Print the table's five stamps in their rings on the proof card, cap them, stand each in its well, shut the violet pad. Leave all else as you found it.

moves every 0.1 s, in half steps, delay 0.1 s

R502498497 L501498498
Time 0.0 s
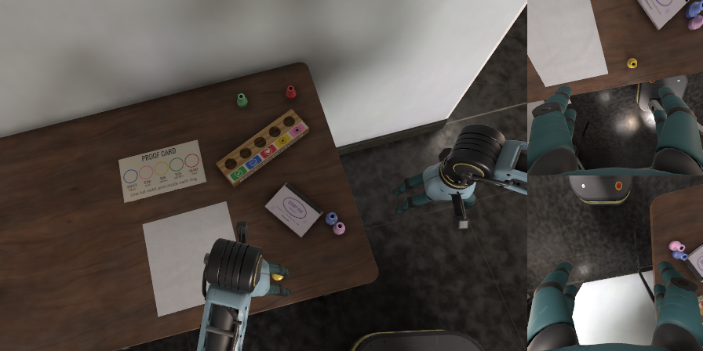C569 R567707317500600500400500497111t519434631i519566631m481566631r481434631e632643276 L476706277500600500600500503112t519566631i519434631m481434631r481566631e467683209

R502496497 L501494498
R501486498e497490500 L501486498e500488500
R501474498e497478500 L504474498e500474500
R501460498e497462500 L504460498e500460500
R502448497e497452500 L502448497e500450500
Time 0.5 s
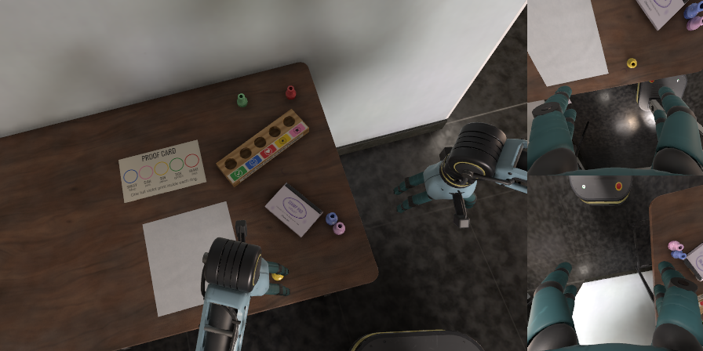C569 R567705317500600500400500497111t519434631i519566631m481566631r481434631e631641276 L476704277500600500600500503112t519566631i519434631m481434631r481566631e467681209

R504436498e498446499 L501436498e500442503
R504432498e497446498 L501432498e499442504
R503440500e497450500 L502440497e499446504
R501444498e497450500 L502442497e500448503
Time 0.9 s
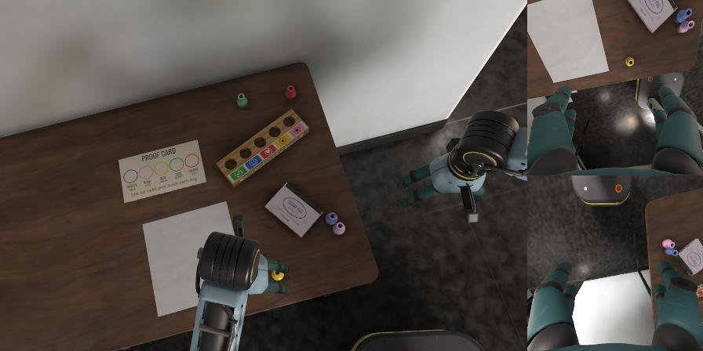C569 R567695317500600500400500497111t519434631i519566631m481566631r481434631e632632276 L476694277500600500600500503112t519566631i519434631m481434631r481566631e467672209

R501446498e497448500 L501446498e500446500
R502446497e497446500 L501444498e500444500
R502442497e497446500 L501442498e499444502
R502442497e497448500 L504442498e500444500
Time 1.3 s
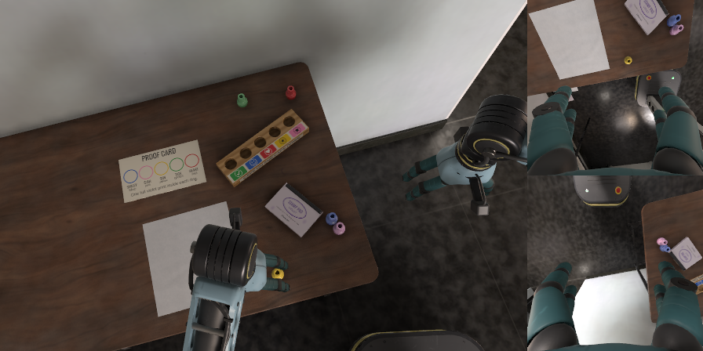C569 R567685317500600500400500497111t519434631i519566631m481566631r481434631e631622276 L476684277500600500600500503112t519566631i519434631m481434631r481566631e467663209

R502444497e497448500 L504444498e499444502
R504448498e497450500 L504446498e500446500
R504450498e497450500 L501448498e500448500
R501448498e497450500 L501446498e500448500
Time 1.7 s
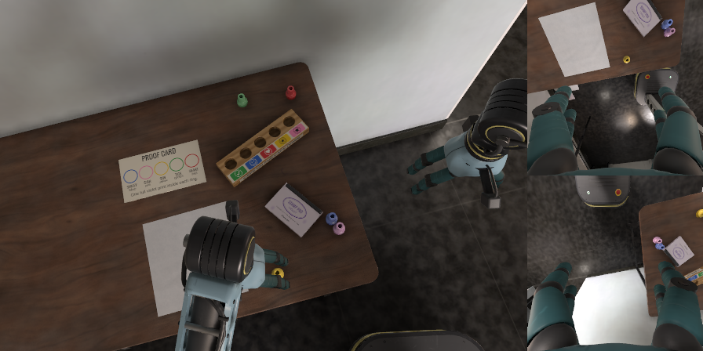C569 R567676317500600500400500497111t519434631i519566631m481566631r481434631e632613276 L476674277500600500600500503112t519566631i519434631m481434631r481566631e467653209

R501446498e497448500 L501446498e500446500
R502444497e497448500 L502444497e500444500
R502448497e497450500 L502448497e501446498
R502458497e498454503 L502458497e501450496
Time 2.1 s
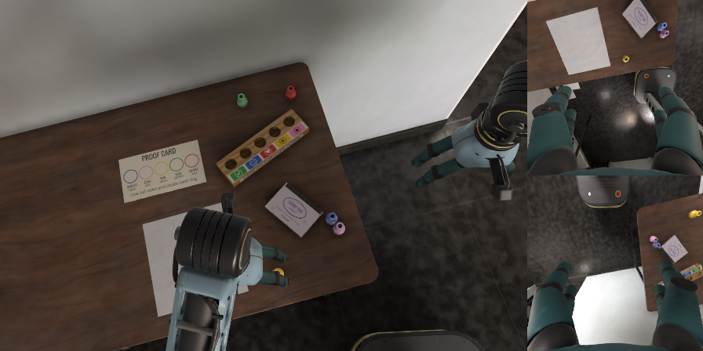C569 R567665317500600500400500497111t519434631i519566631m481566631r481434631e632601276 L476664277500600500600500503112t519566631i519434631m481434631r481566631e467642209

R502472497e498468503 L502472497e501464496
hold
hold
L503496500
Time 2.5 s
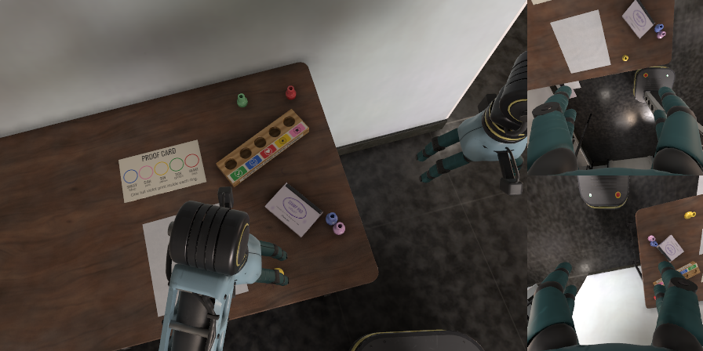C569 R567661317500600500400500497111t519434631i519566631m481566631r481434631e632597276 L476660277500600500600500503112t519566631i519434631m481434631r481566631e467637208

hold
hold
hold
hold
R496502495496500505500
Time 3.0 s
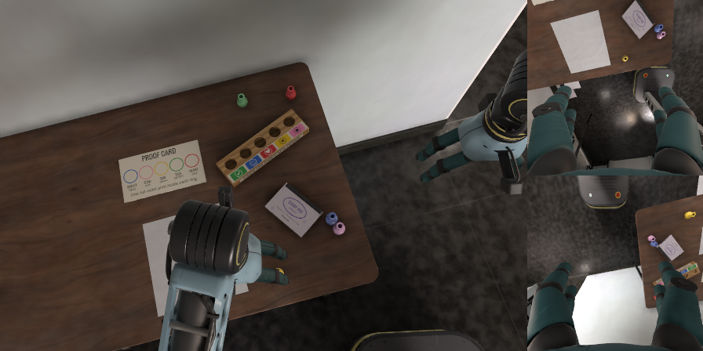C569 R567661317500600500400500497111t519434631i519566631m481566631r481434631e632597276 L476660277500600500600500503112t519566631i519434631m481434631r481566631e467637209

R482512484492498514500
R464522471482498527500e509514512
R442530457473500542500e515520516
R422530444464506558500e522530524
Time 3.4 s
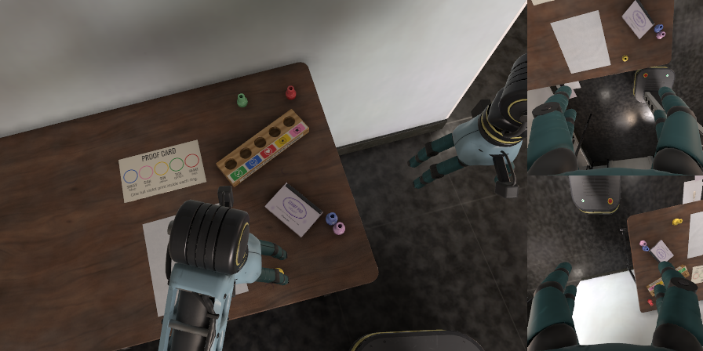C569 R563664314491599493401490496111t519434631i519566631m481566631r481434631e633598277 L476660277500600500600500503112t519566631i519434631m481434631r481566631e467637209

R405522436455514574500e532540531
R396506439447524583500e541552536
R394488455441540591500e547562538
R402474481437560590500e554572538
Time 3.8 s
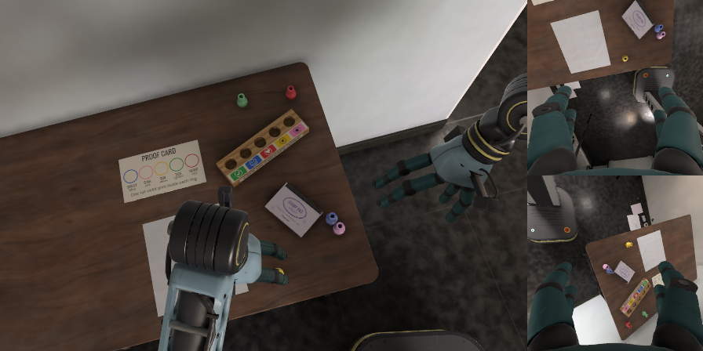C569 R545667303450582471413451513111t519434631i519566631m481566631r481434631e637604282 L476660277500600500600500503112t519566631i519434631m481434631r481566631e467637209

R423474519432582584500e561582536
R454492561425602569500e566592532
R495534594420616547500e572600524
R535590606414624518500e568606516
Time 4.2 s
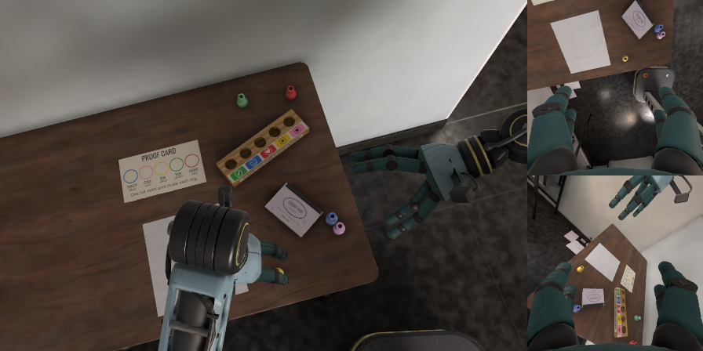C569 R531663308409537483462437568111t519434631i519566631m481566631r481434631e647616288 L476660277500600500600500503112t519566631i519434631m481434631r481566631e467637209

R562646597414622488500e548606509 Le500502503
R569680572419612461500e516600502
R557682540428594443500e481594496
R544652515438576436500e456598489
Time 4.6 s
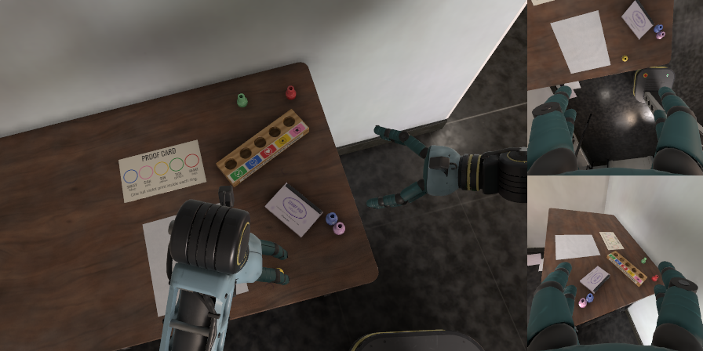C569 R539686326416546529521479596111t519434631i519566631m481566631r481434631e655633290 L476660277500600500600500503112t519566631i519434631m481434631r481566631e467638209

R544606505450562440500e454604481
R565570514457558448500e466610472
R600556523459558452500e480614463
R634562521456560452500e488610456
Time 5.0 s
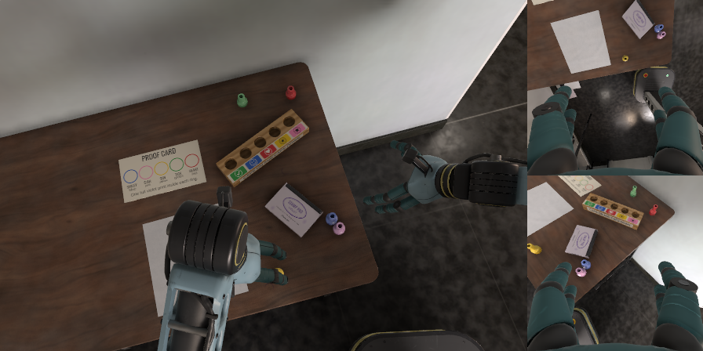C569 R548705329450579535552495585111t519434631i519566631m481566631r481434631e649651287 L476660277500600500600500503112t519566631i519434631m481434631r481566631e467638209

R656576505449560452500e490604450
R666580482446552452500e491594446
R656566462449536454500e491582446
R632540457459514462500e491568448
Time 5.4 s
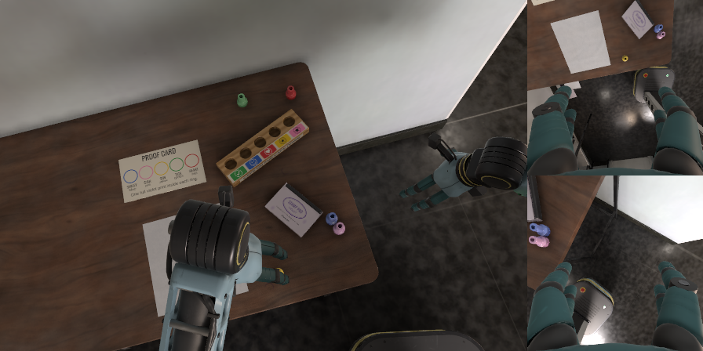C569 R575718329484597520576499565111t519434631i519566631m481566631r481434631e649669279 L476660277500600500600500503112t519566631i519434631m481434631r481566631e467638209

R606510465473492470500e491552456
R582490477484478478500e491540466
R564480485492476484500e492528474
R546482492496480489500e492520481
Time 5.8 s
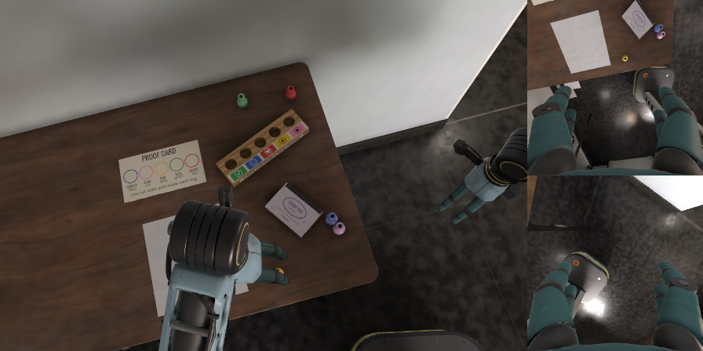C569 R593720324499600504573498569111t519434631i519566631m481566631r481434631e648679271 L476660277500600500600500503112t519566631i519434631m481434631r481566631e467638209

R532486494498486493500e492510487
R520492497e495504494
hold
hold
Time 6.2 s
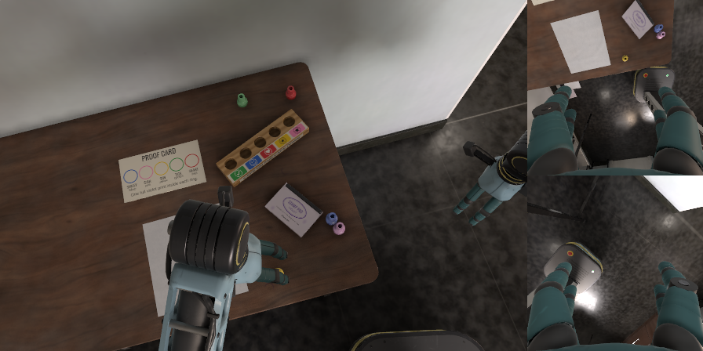C569 R598718323503600503567496574111t519434631i519566631m481566631r481434631e648682268 L476660277500600500600500503112t519566631i519434631m481434631r481566631e467638209

hold
hold
hold
R502498497
hold
hold
R502498497
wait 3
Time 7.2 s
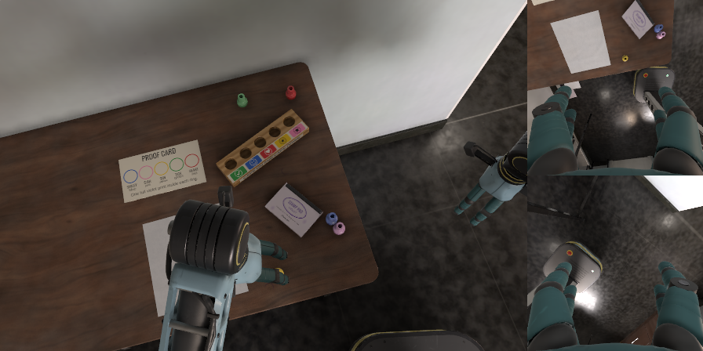C569 R598718323503600503567496574111t519434631i519566631m481566631r481434631e648682268 L476660277500600500600500503112t519566631i519434631m481434631r481566631e467638209

hold
L500506500502498501500
L498518503
L497534508503496502500
L496550512505494504500e503518492
L495566516506494505500e505530494
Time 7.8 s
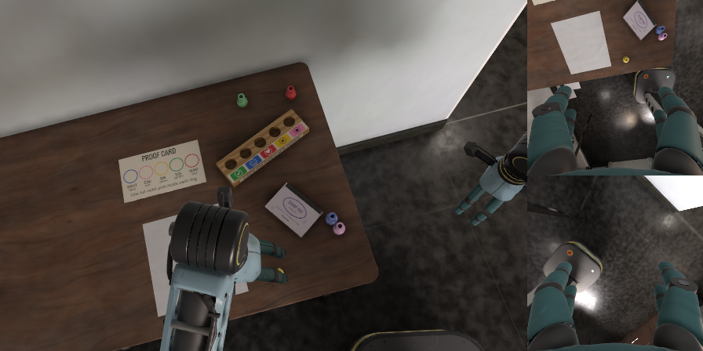C569 R598718323503600503567496574111t519434631i519566631m481566631r481434631e648682268 L476663278500600500600500505112t519566631i519434631m481434631r481566631e467638208

L498582519506494505500e506540492
L505596524509496504500e508542493
L517608528512500504500e510548493
L532618534515504504500e514558498
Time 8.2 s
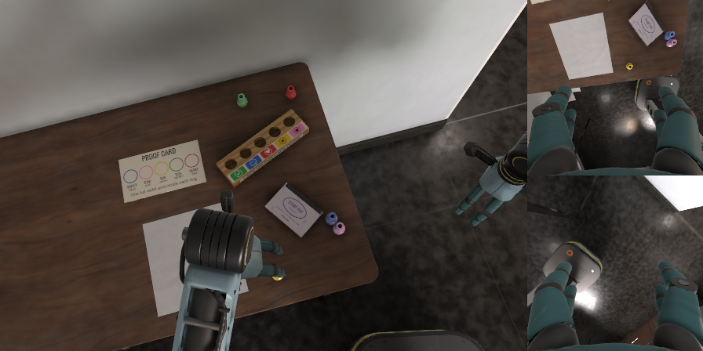C569 R598718323503600503567496574111t519434631i519566631m481566631r481434631e648682268 L475676282497600504600503508112t519566631i519434631m481434631r481566631e468644207

L550624537518508503500e518562503
L572626544520514500500e520568507
L597622548524522498500e524572511
L623612550526528495500e528574519
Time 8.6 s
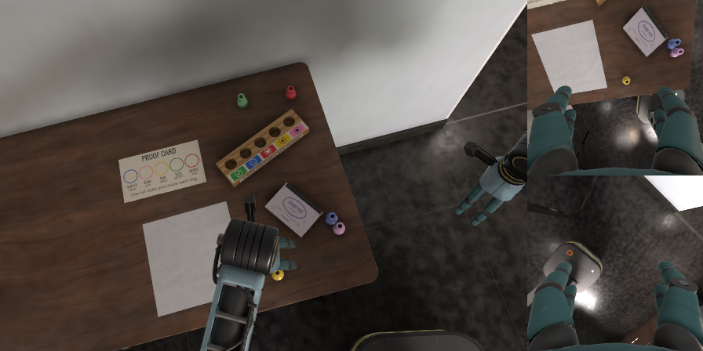C569 R598717323503600503567496574111t519434631i519566631m481566631r481434631e648682268 L481698289495599512600504505112t519566631i519434631m481434631r481566631e471654207

L649598552530534493500e532574524
L673580550534540488500
L691562546538544486500e536566532
L704542536538546483500e535560536
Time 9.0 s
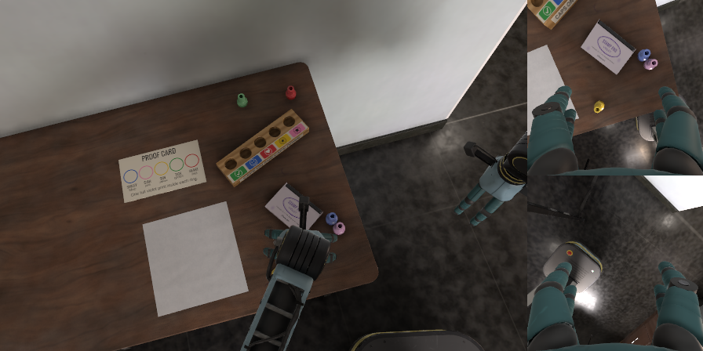C569 R598717323503600503567496574111t519434631i519566631m481566631r481434631e648682268 L504716298502596528599502487112t519566631i519434631m481434631r481566631e475666212

L708522524539546482500e536550539
L703504510537548480500e533542540
L692490497536546479500e528534539
L675482487533544480500e525528536
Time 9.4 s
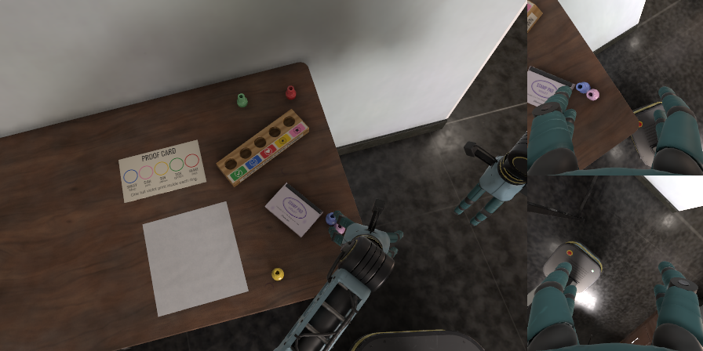C569 R598717323503600503567496574111t519434631i519566631m481566631r481434631e648682268 L539721304519587545592499461112t519566631i519434631m481434631r481566631e482675219

L654478478529540482500e522520534
L626476475525534484500e518514529
L599478475518528486500e515510524
L570482477513520490500e510506517
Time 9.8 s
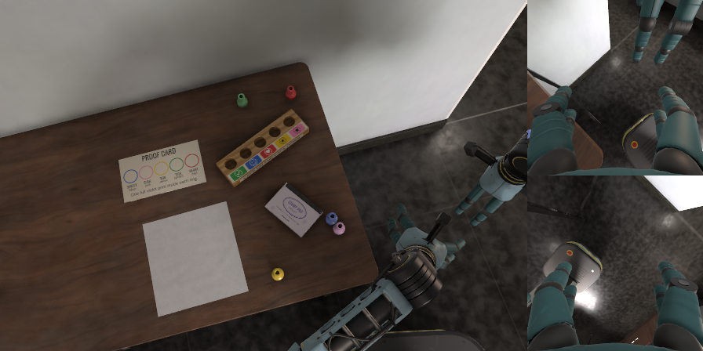C569 R598717323503600503567496574111t519434631i519566631m481566631r481434631e648682268 L567718302539576552580500440112t519566631i519434631m481434631r481566631e486680225

L542488484e504502511
Le501500506
L507498498501502498500
hold
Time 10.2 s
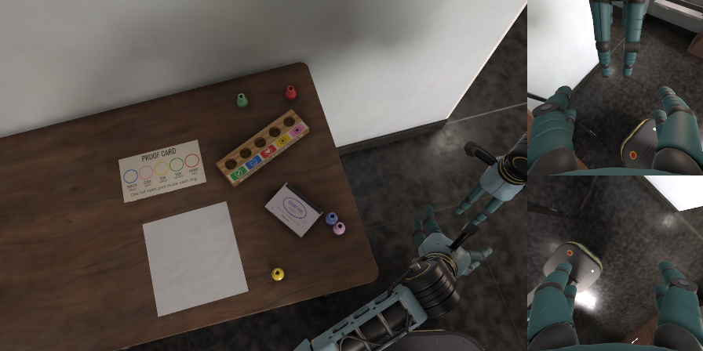C569 R598717323503600503567496574111t519434631i519566631m481566631r481434631e648682268 L576716299547571553575500434112t519566631i519434631m481434631r481566631e487681227

L501500498
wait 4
L502498497
hold
hold
hold
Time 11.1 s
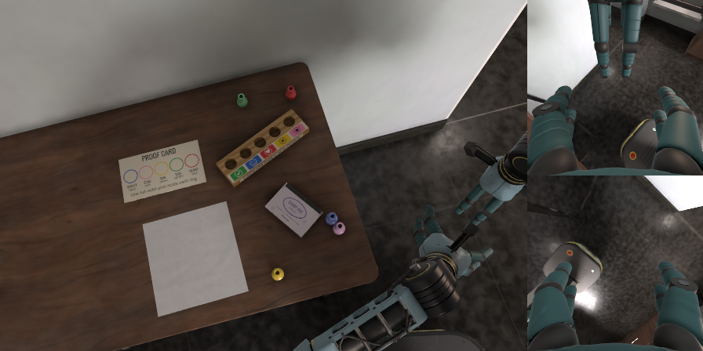C569 R598718323503600503567496574111t519434631i519566631m481566631r481434631e648682268 L576716299547571553574500433112t519566631i519434631m481434631r481566631e487681227

B500501500
B500506500
B501515500
B501524499
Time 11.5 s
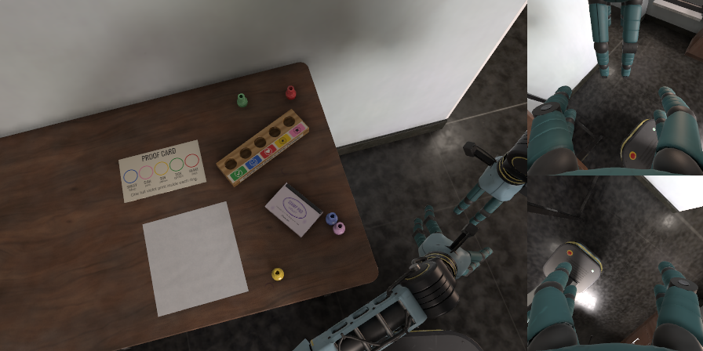C569 R597718323503600503567496574111t519434631i519566631m481566631r481434631e647682268 L575716299547571553574500433112t519566631i519434631m481434631r481566631e487681227

B501533499
B502540499
B502547499
B502553499
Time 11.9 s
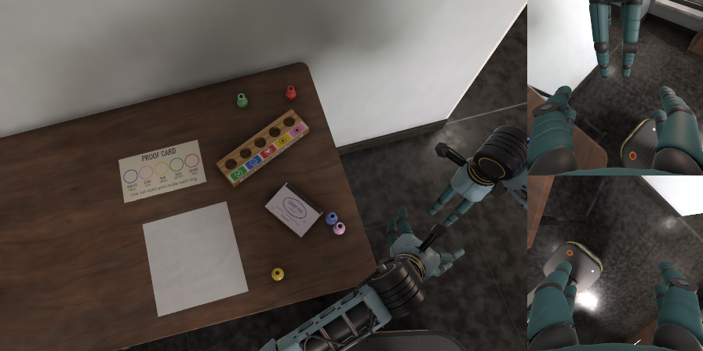C569 R582717323503600503567496574111t519434631i519566631m481566631r481434631e634682268 L560716299547571553574500433112t519566631i519434631m481434631r481566631e473681227

B502558499
B503561499
B503563499
B503565499
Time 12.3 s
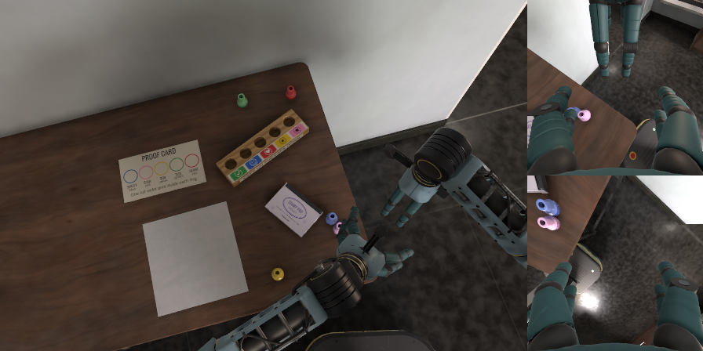C569 R557717323503600503567496574111t519434631i519566631m481566631r481434631e610682268 L535716300548571552574500433112t519566631i519434631m481434631r481566631e449681228

B502565499
B502564499
B503561499
B503558499
